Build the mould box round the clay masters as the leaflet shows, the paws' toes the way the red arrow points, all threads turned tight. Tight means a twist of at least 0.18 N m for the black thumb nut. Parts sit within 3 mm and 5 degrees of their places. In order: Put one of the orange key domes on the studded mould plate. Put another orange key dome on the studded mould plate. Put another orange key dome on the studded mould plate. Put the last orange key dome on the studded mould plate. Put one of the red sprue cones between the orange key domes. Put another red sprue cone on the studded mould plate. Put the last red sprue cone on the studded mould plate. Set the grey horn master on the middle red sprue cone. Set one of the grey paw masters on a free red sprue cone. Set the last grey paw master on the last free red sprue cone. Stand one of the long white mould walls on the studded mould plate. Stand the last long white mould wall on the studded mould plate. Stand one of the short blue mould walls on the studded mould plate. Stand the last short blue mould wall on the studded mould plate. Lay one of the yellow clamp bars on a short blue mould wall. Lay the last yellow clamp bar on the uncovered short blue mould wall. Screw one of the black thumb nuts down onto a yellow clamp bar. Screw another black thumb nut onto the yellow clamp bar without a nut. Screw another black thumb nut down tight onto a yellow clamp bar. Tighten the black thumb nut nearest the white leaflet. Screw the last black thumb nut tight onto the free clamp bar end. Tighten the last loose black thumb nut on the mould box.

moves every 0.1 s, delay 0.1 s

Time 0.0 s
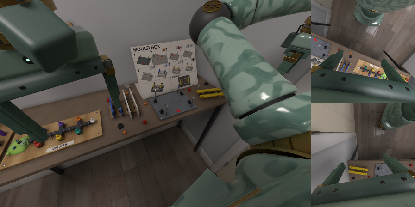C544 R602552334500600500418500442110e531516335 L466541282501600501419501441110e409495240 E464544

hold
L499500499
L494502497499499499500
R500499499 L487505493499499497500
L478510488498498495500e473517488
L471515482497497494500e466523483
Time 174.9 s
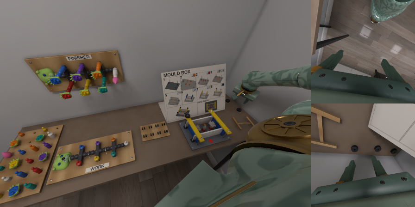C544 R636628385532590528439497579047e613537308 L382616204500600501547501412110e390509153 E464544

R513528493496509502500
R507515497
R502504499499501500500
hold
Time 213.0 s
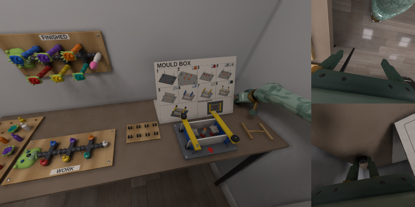C543 R624619380505580560400500508025e624562276 L383615238500600501511501401110e377495207 E486543

R487480471495489497500
R481477462491483495500
R476476457489478495500
R472477455489475495500
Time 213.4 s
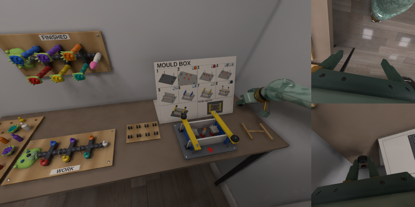C543 R616608365498586551401507484025e631544268 L383615238500600501511501401110e377495207 E486543

R466479456489472496500
R462481458489470497500
R459482460489468498500
R456483461490467499500
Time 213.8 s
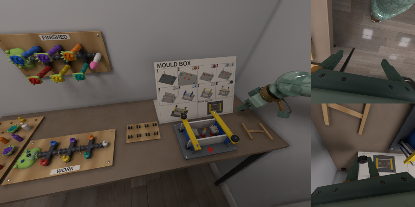C543 R600600347485593533418507443025e632530263 L383615238500600501511501401110e377495207 E486543

R454485462492465501500
R453486464493465504500
R452486465494465506500
R451486465496465507500
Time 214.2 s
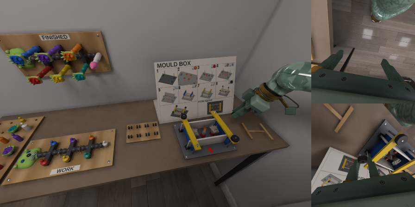C543 R583595333471595515450498413025e632529262 L383615238500600501511501401110e377495207 E486543

R451487465498466509500
R451489465498468510500
R451490466499469511500
R451492466500471512500
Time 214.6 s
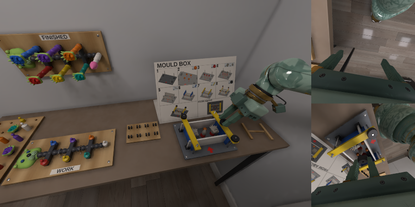C543 R562590318458590494498492400025e632537266 L383615238500600501511501401110e377495207 E486543

R451496466501474513500
R453500467502477512500e489533517
R462504473502483510500e489527514
R472506481501488508500
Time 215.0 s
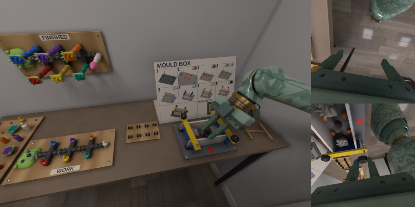C543 R540590303447582477538498407025e627555274 L383615238500600501511501401110e377496207 E486543

R485505490
hold
R500500499500500500500
hold
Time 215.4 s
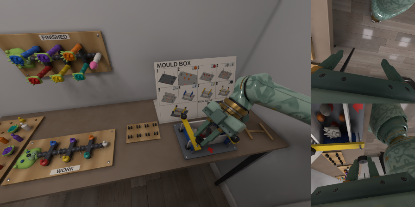C543 R536591300446580474542500409025e626559276 L383615238500600501511501401110e377495207 E486543

R501501500
R502508501
R502515501
R501516501501500501500
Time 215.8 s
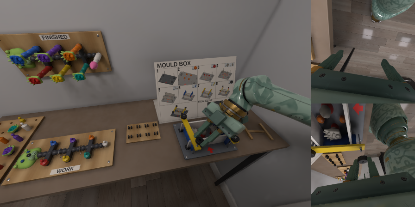C543 R536594301446580474542499409025e626560275 L383615238500600501511501401110e377495207 E486543

R500513500
R500511500500500500500
R500511499
R501507499
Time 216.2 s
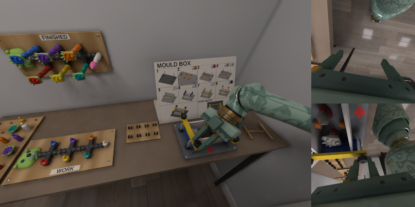C543 R536600301445580474542500409025e626561274 L383615238500600501511501401110e377495207 E486543

hold
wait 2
R500500500
hold
hold
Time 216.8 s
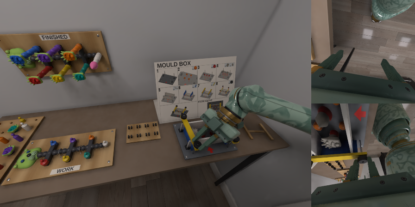C543 R537600301445579474542500409025e626561274 L383615238500600501511501401110e377496207 E486543

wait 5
R500500500500500500512
hold
hold
hold
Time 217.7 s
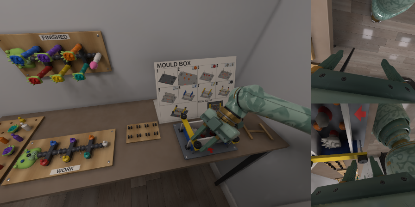C543 R536600301445579474542500409037e626562274 L383615238500600501511501401110e377495207 E486543

R500499499501495499500
R500501499504477495500
R501502499507459491500
R501501500511450490500 L500500500
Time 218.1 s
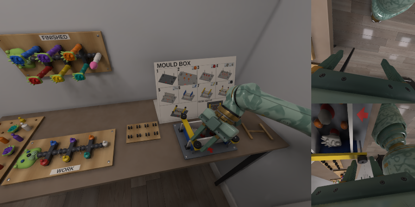C543 R536600301452582469555501417037e622565278 L383615238500600501511501401110e377495207 E486543

R501500500513446491500
R501500500515445494500
R501500501516445497500e477481530
R502501501516445501500e487475521
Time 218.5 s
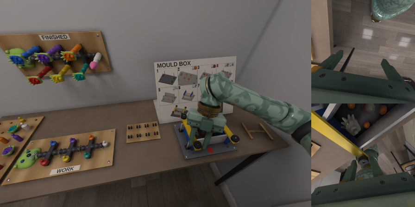C543 R537601301492592463598501480037e607568296 L383615238500600501511501401110e377495207 E486543

R503500500515446504500e494483511
R502500499514446507500
R501500500512446510500e504510493
R500500500509446511500e509511489
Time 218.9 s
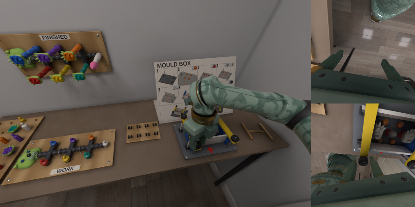C543 R538601302509599490574500567037e604564301 L383615238500600501511501401110e377495207 E486543

R500499499506446509500
R500500499502446506500
R500500500500445502500e501508495
R500500500500445501500
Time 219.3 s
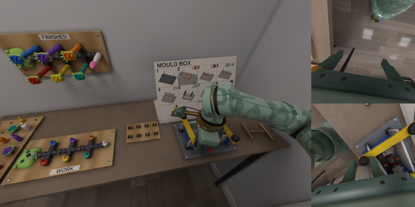C543 R538601301501600500512500599037e606568297 L383615238500600501511501401110e377495207 E486543

R500500499500451501463
R501500499500488500500
R500500500500532500500e502493502
R501500498500555500500
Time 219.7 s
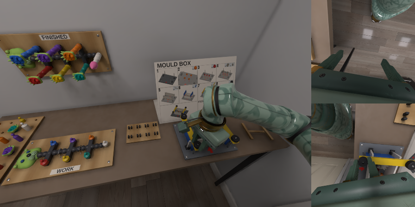C543 R538601302500600500456500590025e605570296 L383615238500600501511501401110e377495206 E486543

R501500498499560499500
R501500498499560499500
R501500498499560500500e503487502
R501500498499561500500
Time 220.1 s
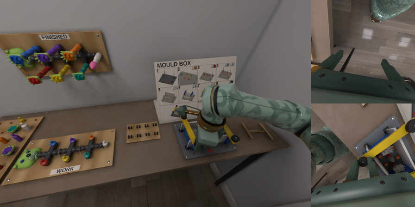C543 R538601302500600501537499593025e607564297 L383615238500600501511501401110e377495207 E486543

R500500498499561500500
R500500498499560500500
R500500498499560500500
R500500498499560500500
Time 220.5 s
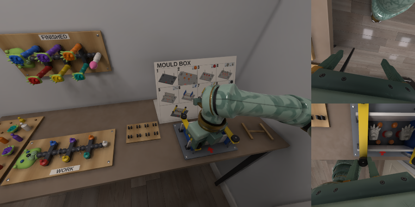C543 R538601302500600501598499518025e609557298 L383615238500600501511501401110e377495207 E486543

R500500498499560500500
R500500498499561500500
R500500498499561501500e502493499
R500500498499560501500
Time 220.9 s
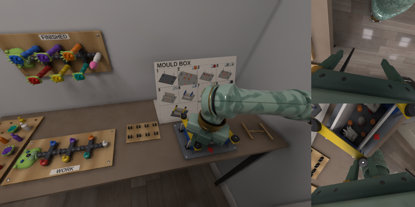C543 R538601302501600501583500444025e609553299 L383615238500600501511501401110e377495207 E486543

R500500498499560501500
R500500498499561500500
R500500498499561500500
R500500498499560500500
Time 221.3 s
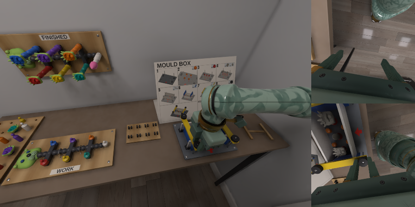C543 R538601302500600501498501400025e610549299 L383615238500600501511501401110e377495207 E486543

R500500498499560500500
R500500499499561500500
R500500499499560500500
R500500499500560500500
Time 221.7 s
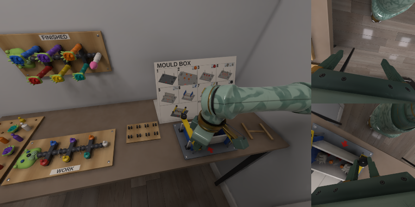C543 R538601302500600501428501431025e610546300 L383615238500600501511501401110e377495207 E486543

R500500499500559500500
R500500499499559501500
R500500499500557501500
R500500499500537500500
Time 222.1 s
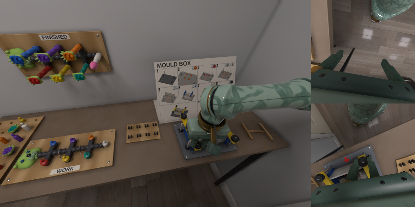C543 R538601302500600500403500524025e609541300 L383615238500600501511501401110e377495207 E486543

hold
R500500499500502500500
hold
hold
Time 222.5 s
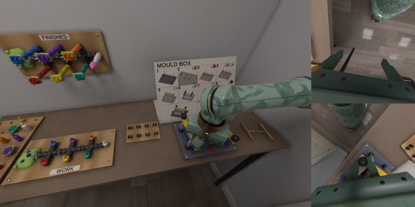C543 R538601302501600501410500544025e609541300 L383615238500600501511501401110e377495207 E486543

R500500499500475500512
R500500499500450501500
R500500499500441501500
R500500500500440500500
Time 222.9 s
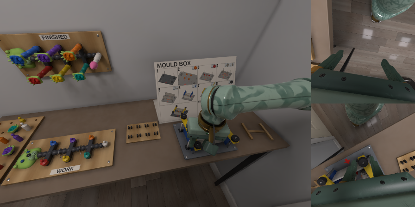C543 R538601301500600500401500488037e610543300 L383615238500600501511501401110e377495207 E486543

R500499500500440500500e501512499
R500499500500441500500
R501500500501441500500
R500500499501440501500
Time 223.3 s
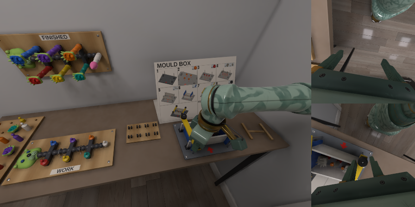C543 R538601302500600500439500421037e610547299 L383615238500600501511501401110e377496207 E486543

R500500499500440501500
R500500500500441500500
R500500500501441500500
R500500500501440500500
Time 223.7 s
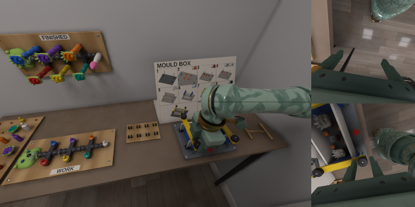C543 R538601302500600499523499403037e610550299 L383615238500600501511501401110e377496207 E486543

R500499499501440500500
R500499499500441500500
R500500500500441501500
R501500500500441501500
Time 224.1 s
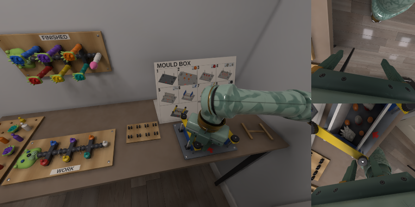C543 R537601302500600499595500468037e609555299 L383615238500600501511501401110e377496207 E486543

R501500500501441500500e498513499
R500500500501440500500
R499500499500440501500
R500499499500441501500
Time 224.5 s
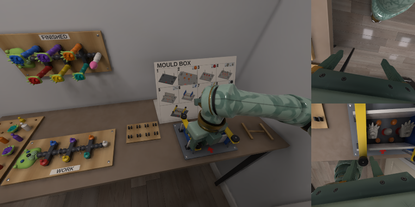C543 R538601301501600500589500545037e608559298 L383615238500600501511501401110e377495207 E486543

R501499500501441500500
R500500500501441500500e496516497
R500500499500441501500
R500500499500449501463
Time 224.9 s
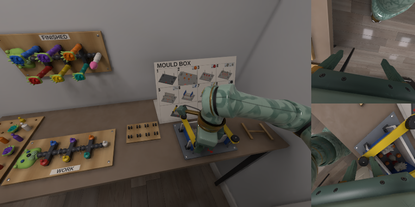C543 R538601301500600500521500598037e607564297 L383615238500600501511501401110e377495207 E486543

R500500500500490500500
R500500500500534499500
R500500498500556500500e503488503
R500500498500560500500
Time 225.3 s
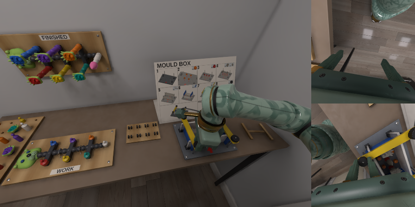C543 R538601302500600501525499597025e607565297 L383615238500600501511501401110e377496207 E486543

R500500498499561500500
R500500498499561500500
R500500498499561500500
R500500498499561500500
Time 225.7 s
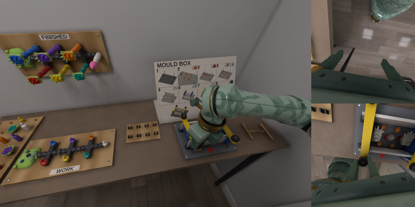C543 R538601302500600501591499541025e608559298 L383615238500600501511501401110e377495207 E486543

R500500498499561500500
R500500498499560500500e503493500
R500500498499560500500
R500500498499561501500
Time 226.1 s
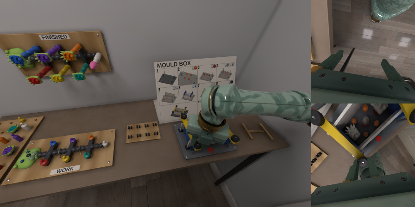C543 R538601302501600501583500445025e609554299 L383615238500600501511501401110e377495207 E486543

R500500498499561501500
R500500498499561500500
R500500498499561500500
R500500498499561500500
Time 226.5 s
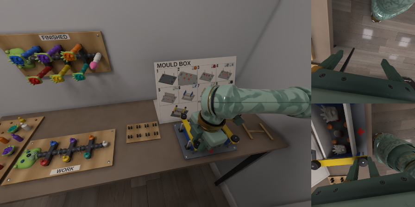C543 R538601302500600501519501402025e609551299 L383615238500600501511501401110e377496207 E486543

R500500498499560500500
R500500498499560500500
R500500498499561500500
R500500498500561500500
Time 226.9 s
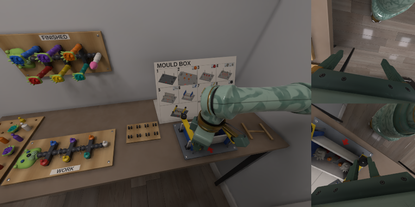C543 R538602302501600501436501423025e610547300 L383615238500600501511501401110e377495207 E486543

R500500499500561500500
R500500499499561501500
R500500499499560501500
R500500499500555500500
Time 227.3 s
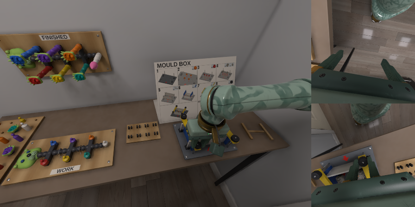C543 R538602302500600501400500504025e610543300 L383615238500600501511501401110e377496207 E486543

R500500499500535500500
hold
R500500499500502500500
hold
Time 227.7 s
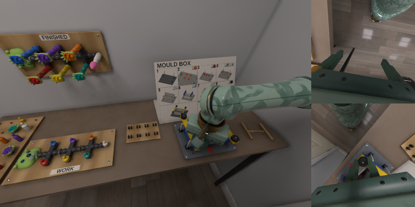C543 R538602302501600501410500544025e609541300 L383615238500600501511501401110e377495207 E486543

hold
R500500499500475501511
R500500499500450501500
R500500499500441500500
R500500500500440500500e501513499
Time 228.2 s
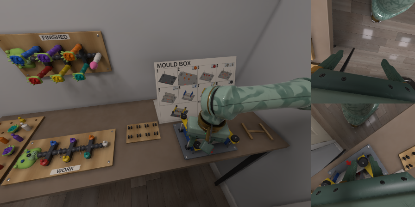C543 R538602302500600501400500510036e610542300 L383615238500600501511501401110e377495207 E486543

R500500500500440500500
R501500500501441500500
R500500500501441501500
R500500499500440501500
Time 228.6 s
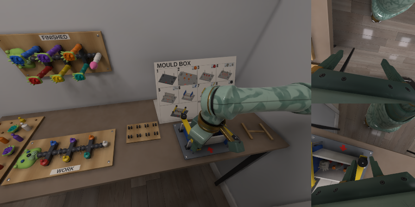C543 R538602302500600500430500428036e610547299 L383615238500600501511501401110e377495207 E486543

R500499499500440500500
R500499500501441500500
R500500500501441500500
R500500500500440500500
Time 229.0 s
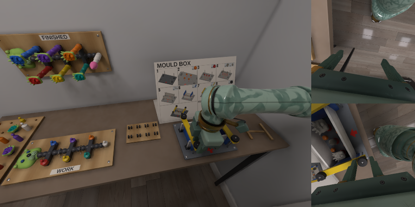C543 R538602302499600500512500401036e610550299 L383615238500600501511501401110e377495207 E486543

R500500500500440500500
R500500499500441501500
R501500499501441501500
R501499499501440500500
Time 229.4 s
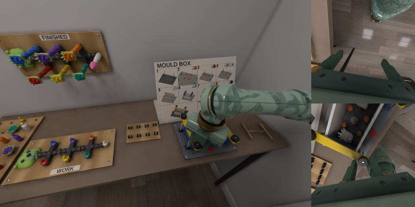C543 R537602301500600499585500448036e609554299 L383615238500600501511501401110e377496207 E486543

R500499500501440500500
R499500500500441500500e496514500
R500500500500441500500
R501500499500441501500
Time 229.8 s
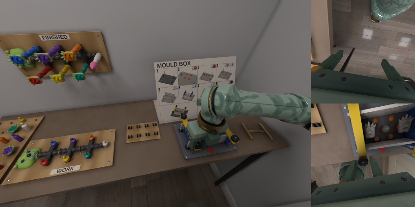C543 R537602301501600499589500545036e608560298 L383615238500600501511501401110e377495207 E486543

R500500499501441501500
R500500499501440501500
R500499500500440500500e496516497
R500500500500449500464
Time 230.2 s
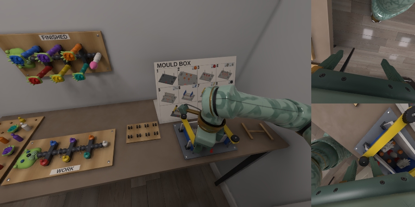C543 R538602301500600500521500598036e607566297 L383615238500600501511501401110e377495207 E486543

R500500500500491500500
R500500498500535500500
R500500498500556500500
R500500498499561500500
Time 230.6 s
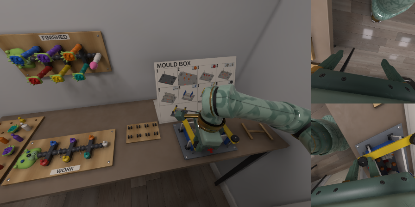C543 R538602302500600501514499599027e607565297 L383615238500600501511501401110e377496207 E486543

R500500498499561500500
R500500498499561500500e502490502
R500500498499561500500
R500500498499561500500
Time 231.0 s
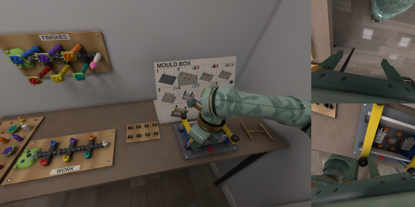C543 R538602302501600501591499541027e608558298 L383615238500600501511501401110e377495207 E486543

R500500498499561500500
R500500498499561501500
R500500498499561501500
R500500498499561500500
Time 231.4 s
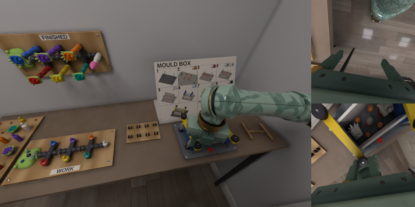C543 R538602302500600501593500464027e609555299 L383615238500600501511501401110e377495207 E486543

R500500498499561500500
R500500498499560500500
R500500498499560500500
R500500498499561500500
